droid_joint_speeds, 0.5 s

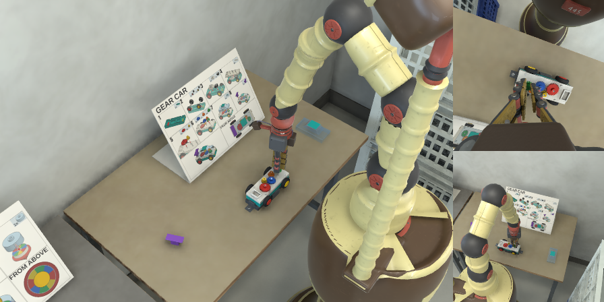R joints 8 5 43 114 1 18 151, 408 -51 93, -1 0 -100, -34 94 1, 8. Torso joints 279. Base. Camera -193 903 1446, 43 -50 -75, -76 -64 -1

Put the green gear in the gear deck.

[0.00, 0.04, 0.03, -0.02, 0.00, -0.04, -0.01, 1.00, 0.000, 0.000, 0.000, 0.000]
